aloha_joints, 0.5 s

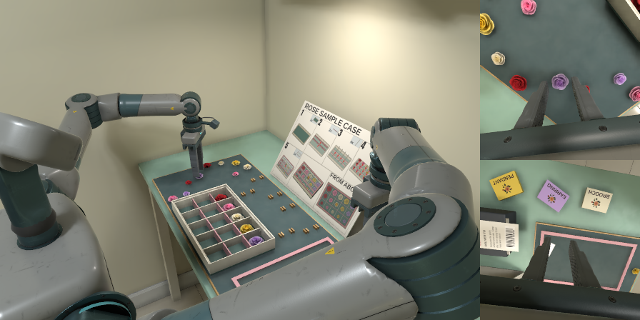R joints 131 35 -126 92 -58 81 -39, 627 -255 173, 1 0 -100, -99 13 0, 34. L joints 114 64 -113 96 -80 87 -15, 584 469 44, 0 0 -100, -72 -70 0, 43. Torso joints 528. Base. Camera 76 -582 727, 48 73 -49, 82 -57 -5
[1.984, 1.111, -1.980, 1.684, -1.399, 1.518, -0.267, 0.33, 2.283, 0.619, -2.193, 1.601, -1.012, 1.414, -0.680, 0.26, 0.528, 0.000, 0.000, 0.000]

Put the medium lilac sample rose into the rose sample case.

[1.952, 1.114, -1.983, 1.689, -1.417, 1.486, -0.263, 0.33, 2.283, 0.619, -2.193, 1.601, -1.012, 1.414, -0.680, 0.26, 0.528, 0.000, 0.000, 0.000]
